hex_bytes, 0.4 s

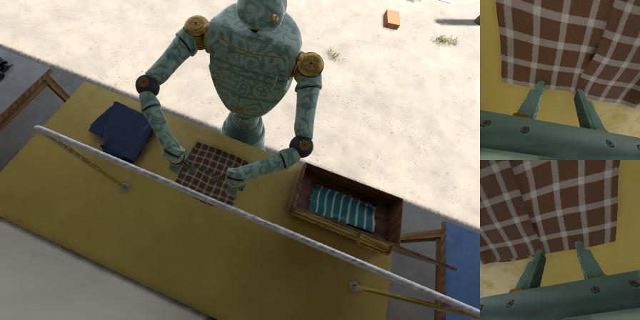R -214 1019 391, 3 100 5, -35 5 -93, 49. L 39 1023 291, 2 100 5, 36 -6 93, 48. Base. Camera 1073, 6 92 40, 100 -6 0

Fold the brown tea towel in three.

7E69E07EC7DC7FE7FD95C7E761F7E28247EB7FE95D800800800
